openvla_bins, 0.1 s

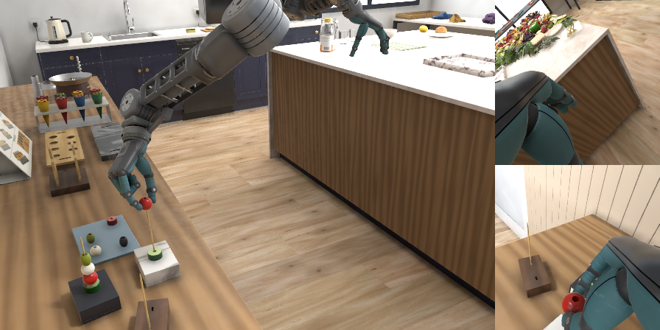R -226 80 928, 37 92 15, -58 35 -74, 12, tips 16 28 124, 15 64 125, 7 45 62, -10 43 56. L 408 -379 1421, 4 91 41, -99 11 -14, 96, tips 15 12 123, 21 -106 124, 4 -106 125, -13 -107 122. Base. Camera 632, -4 -91 -41

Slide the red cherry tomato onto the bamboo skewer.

129 130 129 128 128 128 0 128 128 128 128 128 128 128 128 128 128 128 128 128 128 128 128 128 128 255 128 128 128 128 128 128 128 128 128 128 128 128 128 128 128
